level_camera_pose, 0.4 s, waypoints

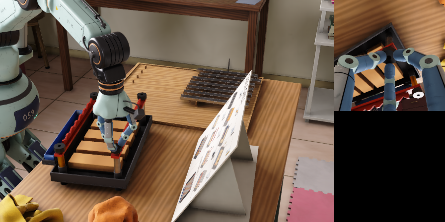R -135 658 1024, 0 100 0, -94 0 -33, 15, tips 0 -14 145, 15 7 146, -14 9 146. Base. Camera 1585, 0 48 87, 100 1 0
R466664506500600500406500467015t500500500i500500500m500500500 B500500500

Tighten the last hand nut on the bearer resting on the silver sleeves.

R466665506500600500415500552001t500509496i486493492m515490491
